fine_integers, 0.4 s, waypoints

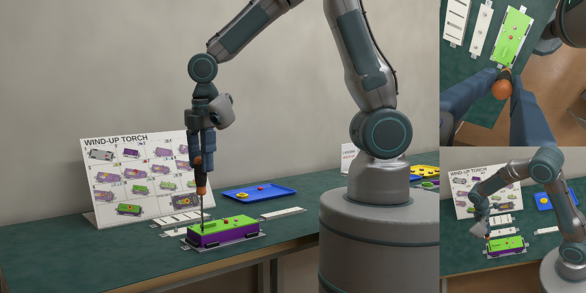R 316 337 1026, 0 -1 -100, -100 0 0, 32. Base. Camera -553 1026 1245, 76 -64 -15, -65 -76 -2
31591,33712,102571,22115,-22209,165,3176,0,0,0

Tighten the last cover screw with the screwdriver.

32241,35386,102316,9123,-30148,-27,2227,9,-14,-2
